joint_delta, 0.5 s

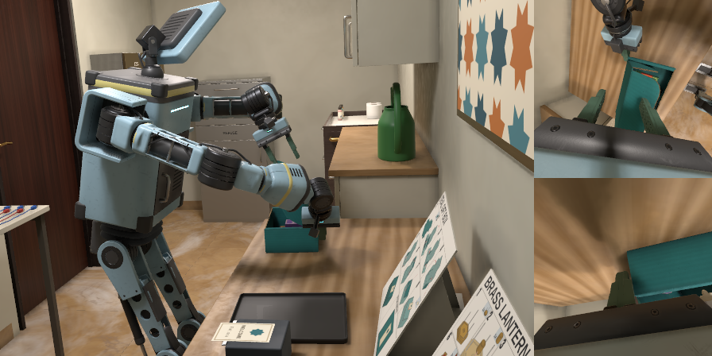R joints 83 18 -96 55 -61 52 -73, 561 -40 53, -4 60 -80, -100 -7 -1, 0. L joints 99 13 -80 107 65 -102 2, 454 4 287, 41 3 -91, -91 -6 -42, 60. Torso joints 497. Base. Camera 724 -1728 612, -19 96 -21, 98 18 -6

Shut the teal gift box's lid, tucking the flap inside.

R502514492538490483523500 L454502463570456499570500 B500500500
